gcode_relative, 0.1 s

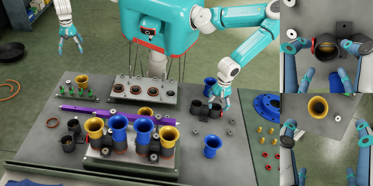R 450 -248 220, 1 0 -100, 2 -100 0, 126, tips 0 -73 123, 72 0 123, 0 72 123, -72 0 123. L 241 490 85, -1 0 -100, 92 -39 -1, 71, tips 0 42 123, 43 0 123, 0 -42 123, -42 0 123. Base. Camera 1107 670 916, -58 -43 -69, -59 80 0

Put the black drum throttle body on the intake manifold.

T2 G91 G1 X-0.3 Y-0.1 Z-7.9 A0.2 B0.0 C0.0 S72.2
